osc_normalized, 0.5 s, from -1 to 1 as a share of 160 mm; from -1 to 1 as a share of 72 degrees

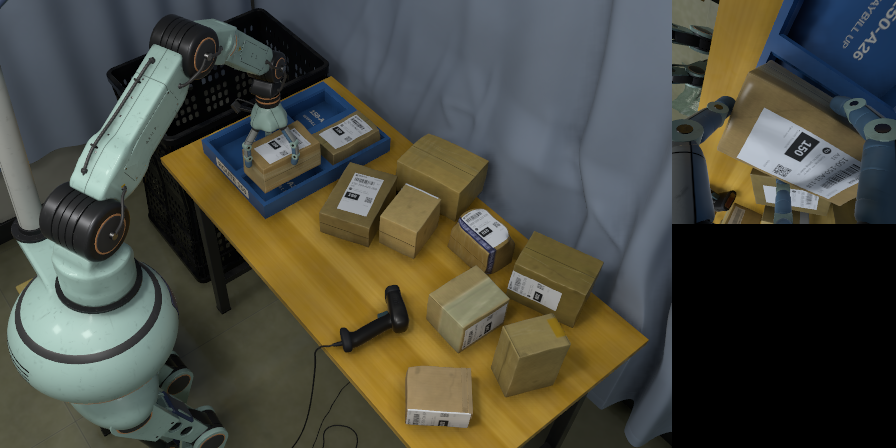R 509 219 135, -10 -10 -99, 99 0 -10, 113, tips 0 -65 148, 56 30 147, -57 31 147. Base. Camera -182 -999 1467, 39 53 -76, 80 -60 -1

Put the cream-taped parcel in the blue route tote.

[-0.001, -0.012, -0.049, 0.004, -0.007, -0.007, -0.39, 0.000, 0.000, 0.000, 0.000, 0.000, 0.000, 0.000, 0.000, 0.000, 0.000, 0.000, 0.000]
